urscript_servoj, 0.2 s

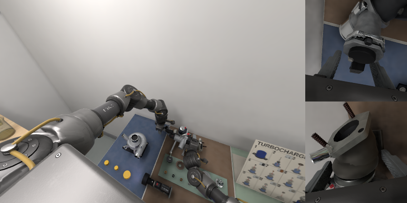R joints 31 4 -82 61 37 -41 -42, 615 -14 65, 86 9 -49, -49 -6 -87, 100. L joints 73 16 -122 58 -44 -3 -126, 616 233 54, 17 0 -99, -98 -9 -17, 60. Torso joints 939. Base. Camera 123 41 823, 65 36 -67, 49 -87 0
servoj([0.5438, 0.0658, -1.4247, 1.0725, 0.6508, -0.7142, -0.7368]) # right
rq_move(24) # right
servoj([1.2787, 0.2820, -2.1353, 1.0146, -0.7632, -0.0586, -2.2055]) # left
rq_move(117) # left
set_torso([0.939])
set_base([0.000, 0.000, 0.0000])

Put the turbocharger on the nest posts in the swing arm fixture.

servoj([0.5436, 0.0678, -1.4222, 1.0778, 0.6481, -0.7156, -0.7354]) # right
servoj([1.2800, 0.2829, -2.1350, 1.0169, -0.7640, -0.0595, -2.2045]) # left
set_base([0.000, 0.000, -0.0002])
